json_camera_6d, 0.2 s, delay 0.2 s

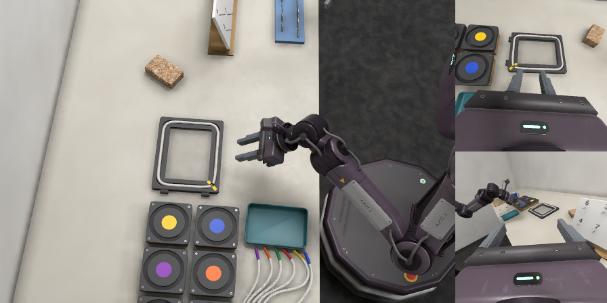R 219 -424 1603, -53 81 -25, -82 -43 37, 110. L 36 -4 1501, -76 21 62, 11 -89 44, 35. Camera 1467, 3 -44 -90
{"right": {"position": [0.219, -0.424, 1.603], "rotation": [-0.190, -0.402, -0.896, -0.824, -0.431, 0.369], "gripper": 0.110}, "left": {"position": [0.036, -0.004, 1.501], "rotation": [-0.644, -0.400, -0.652, 0.111, -0.892, 0.437], "gripper": 0.035}}

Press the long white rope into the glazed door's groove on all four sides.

{"right": {"position": [0.218, -0.424, 1.603], "rotation": [-0.190, -0.401, -0.896, -0.823, -0.432, 0.368], "gripper": 0.110}, "left": {"position": [0.066, -0.026, 1.480], "rotation": [-0.636, -0.438, -0.636, 0.170, -0.883, 0.437], "gripper": 0.075}}
